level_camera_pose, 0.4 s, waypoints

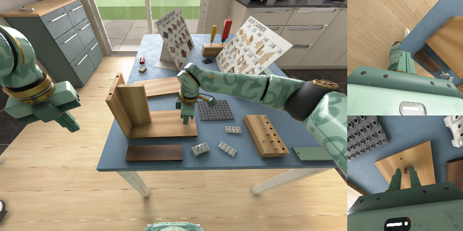R 53 445 353, -1 100 3, -10 3 -99, 22. L -281 300 210, 1 100 0, 86 -1 51, 0. Base. Head 0 50. Camera 481, 0 77 64, 100 0 0
R513611338499600503490503401022 L430575303501600500586499551000 B500500500 E500500

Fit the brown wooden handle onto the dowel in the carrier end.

R515603337499600503492503400022 L430575303501600500586499551005
